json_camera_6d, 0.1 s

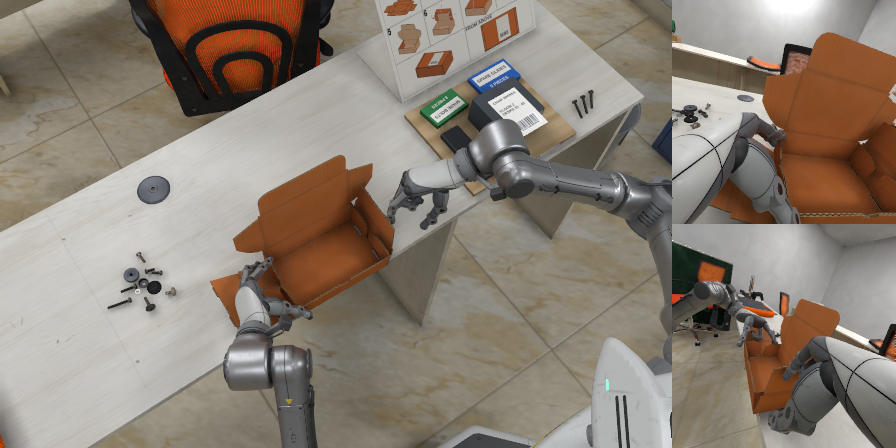R 142 -5 1331, -26 71 66, -97 -18 -18, 32, tips 13 18 134, 15 84 136, 7 47 80, -11 43 72. L -99 121 1338, 55 -17 81, 68 65 -33, 104, tips 7 21 128, 29 -112 135, 7 -113 135, -11 -43 71. Base. Camera 1302, -1 -47 -88
{"right": {"position": [0.142, -0.005, 1.331], "rotation": [0.008, 0.685, -0.728, -0.966, -0.182, -0.181], "gripper": 0.032, "thumb": [0.013, 0.018, 0.134], "index": [0.015, 0.084, 0.136], "middle": [0.007, 0.047, 0.080], "ring": [-0.011, 0.043, 0.072]}, "left": {"position": [-0.099, 0.121, 1.338], "rotation": [0.473, -0.741, -0.476, 0.685, 0.649, -0.330], "gripper": 0.104, "thumb": [0.007, 0.021, 0.128], "index": [0.029, -0.112, 0.135], "middle": [0.007, -0.113, 0.135], "ring": [-0.011, -0.043, 0.071]}, "base": [0.000, 0.000, 0.000]}

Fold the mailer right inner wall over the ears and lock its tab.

{"right": {"position": [0.132, -0.005, 1.328], "rotation": [0.082, 0.701, -0.708, -0.963, -0.128, -0.238], "gripper": 0.031, "thumb": [0.013, 0.018, 0.134], "index": [0.016, 0.085, 0.136], "middle": [0.007, 0.047, 0.079], "ring": [-0.011, 0.043, 0.072]}, "left": {"position": [-0.099, 0.122, 1.340], "rotation": [0.470, -0.744, -0.475, 0.685, 0.647, -0.335], "gripper": 0.104, "thumb": [0.007, 0.020, 0.129], "index": [0.028, -0.111, 0.135], "middle": [0.007, -0.113, 0.135], "ring": [-0.011, -0.043, 0.071]}, "base": [0.000, 0.000, 0.000]}
